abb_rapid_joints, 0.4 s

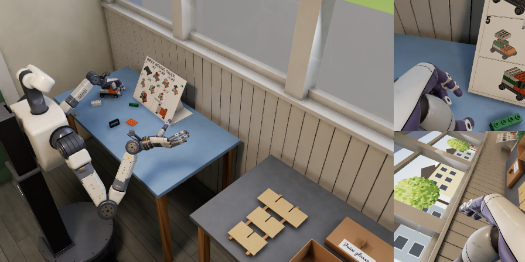R joints 1 28 22 137 -27 -52 141, 480 -470 367, 93 -2 36, -2 -100 1, 96, tips 15 -12 123, 21 106 124, 4 106 125, -13 107 122, -28 104 102. L joints 27 29 0 95 32 -72 47, 660 339 82, 31 -48 -82, -84 -54 0, 23, tips 15 -20 124, 15 -73 126, 7 -44 74, -10 -40 66, -21 -39 60. Torso joints 580. Base. Camera -289 -1476 1410, 51 57 -65, 74 -67 -2
T_ROB_R: MoveAbsJ [1.2,27.5,21.6,137.0,-26.5,-52.3,140.6], vmax, fine, tool0;
T_ROB_R: g_MoveTo 96.0;
T_ROB_R: Set_thumb [14.9,-12.0,123.1];
T_ROB_R: Set_index [21.1,105.7,124.2];
T_ROB_R: Set_middle [3.9,106.3,125.3];
T_ROB_R: Set_ring [-12.5,106.7,121.6];
T_ROB_R: Set_little [-28.1,104.4,102.2];
T_ROB_L: MoveAbsJ [26.6,28.6,0.5,94.9,31.6,-71.9,47.3], vmax, fine, tool0;
T_ROB_L: g_MoveTo 23.0;
T_ROB_L: Set_thumb [15.2,-20.4,124.3];
T_ROB_L: Set_index [15.4,-73.2,125.6];
T_ROB_L: Set_middle [6.6,-43.6,74.2];
T_ROB_L: Set_ring [-9.8,-40.0,66.1];
T_ROB_L: Set_little [-21.4,-39.0,59.6];
Set_torso [579.6];
Set_base [0.0,0.0,0.0];

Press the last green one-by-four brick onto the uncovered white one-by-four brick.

T_ROB_R: MoveAbsJ [1.1,27.5,21.7,137.0,-26.5,-52.3,140.6], vmax, fine, tool0;
T_ROB_L: MoveAbsJ [25.8,23.2,-3.5,94.5,28.1,-68.4,48.7], vmax, fine, tool0;
T_ROB_L: Set_thumb [15.3,-20.3,124.3];
T_ROB_L: Set_index [15.4,-73.3,125.6];
T_ROB_L: Set_middle [5.8,-43.1,73.4];
T_ROB_L: Set_ring [-9.8,-40.0,65.9];
T_ROB_L: Set_little [-21.2,-39.0,58.9];
Set_base [0.0,-0.1,0.0];
